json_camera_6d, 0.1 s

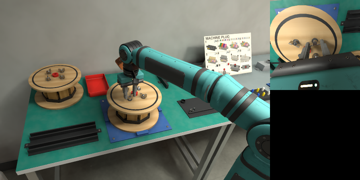R -25 24 901, -5 80 60, -89 24 -39, 35. Camera 728, 5 -80 -60
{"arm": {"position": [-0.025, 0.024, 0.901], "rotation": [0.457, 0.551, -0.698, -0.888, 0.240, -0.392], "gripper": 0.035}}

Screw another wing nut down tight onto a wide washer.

{"arm": {"position": [-0.025, 0.024, 0.901], "rotation": [0.457, 0.551, -0.698, -0.888, 0.241, -0.391], "gripper": 0.025}}
